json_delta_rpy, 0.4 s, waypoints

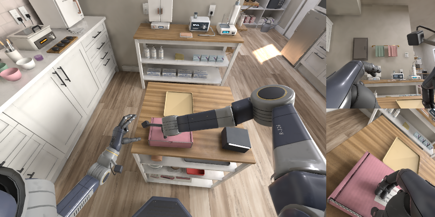R 461 18 884, -11 4 -99, 99 1 -11, 24, tips 15 27 124, 24 65 125, 6 66 125, -10 41 66, -21 39 60. L 439 161 959, 71 -60 -37, -60 -23 -76, 96, tips 15 12 123, 24 -106 124, 6 -106 125, -10 -40 66, -21 -39 60. Base. Head 4 50. Camera 108 6 1511, 64 4 -77, 7 -100 0

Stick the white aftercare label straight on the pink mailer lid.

{"right": {"position": {"x": 2.7, "y": -11.3, "z": 7.6}, "rotation": {"roll": -0.1, "pitch": 0.5, "yaw": 0.0}, "grip": 0.26, "thumb": {"thumb_x": 0.1, "thumb_y": -0.1, "thumb_z": 0.0}, "index": {"index_x": -0.2, "index_y": 1.9, "index_z": 0.6}, "middle": {"middle_x": 0.2, "middle_y": 1.7, "middle_z": 0.8}, "little": {"little_x": 0.0, "little_y": 0.0, "little_z": -0.1}}, "left": {"position": {"x": 1.1, "y": 0.0, "z": -0.6}, "thumb": {"thumb_x": -0.2, "thumb_y": -0.3, "thumb_z": 0.2}, "index": {"index_x": -0.1, "index_y": 0.0, "index_z": -0.1}, "middle": {"middle_x": -0.1, "middle_y": -0.2, "middle_z": 0.0}, "ring": {"ring_x": 0.0, "ring_y": 0.1, "ring_z": 0.0}, "little": {"little_x": 0.4, "little_y": -0.3, "little_z": 0.1}}, "head": {"pan": -0.1, "tilt": 0.0}}
